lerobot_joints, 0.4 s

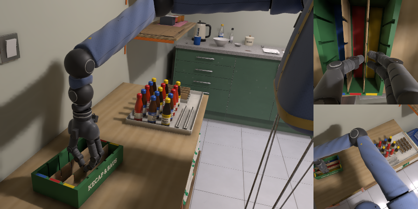R joints 85 0 -115 77 -66 1 -8, 745 163 73, -2 -1 -100, -100 7 2, 7, tips 0 -16 176, 15 14 178, -15 14 178. Torso joints 924. Base. Camera 288 879 663, 26 -88 -39, -95 -31 7
{"j1.pos": 84.9, "j2.pos": 0.1, "j3.pos": -114.5, "j4.pos": 77.1, "j5.pos": -65.7, "j6.pos": 1.2, "j7.pos": -7.6, "grip.pos": 5, "thumb_x.pos": 0.0, "thumb_y.pos": -15.9, "thumb_z.pos": 176.3, "index_x.pos": 15.2, "index_y.pos": 13.6, "index_z.pos": 177.8, "middle_x.pos": -15.2, "middle_y.pos": 13.8, "middle_z.pos": 177.6, "t1.pos": 924.2, "forward.pos": 0.0, "left.pos": 0.0, "turn_left.pos": 0.0}

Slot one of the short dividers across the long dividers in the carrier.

{"j1.pos": 84.9, "j2.pos": 0.1, "j3.pos": -114.5, "j4.pos": 77.1, "j5.pos": -65.7, "j6.pos": 1.3, "j7.pos": -7.6, "grip.pos": 7, "thumb_x.pos": 0.0, "thumb_y.pos": -17.4, "thumb_z.pos": 176.3, "index_x.pos": 15.2, "index_y.pos": 15.8, "index_z.pos": 177.8, "middle_x.pos": -15.2, "middle_y.pos": 15.2, "middle_z.pos": 177.6, "t1.pos": 924.2, "forward.pos": 0.0, "left.pos": 0.0, "turn_left.pos": 0.0}
